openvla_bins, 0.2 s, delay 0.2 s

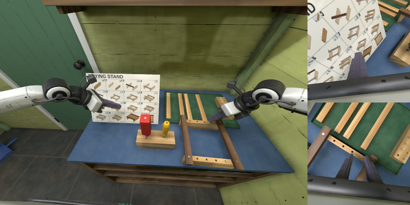R 323 85 544, -10 46 88, 95 -22 22, 37. L -192 20 553, 45 23 86, 70 51 -51, 0. Base. Head 5 45. Camera 1357, 0 -71 -71

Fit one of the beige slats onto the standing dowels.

131 105 156 134 140 140 74 128 128 128 128 128 128 0 128 128 128 128 128
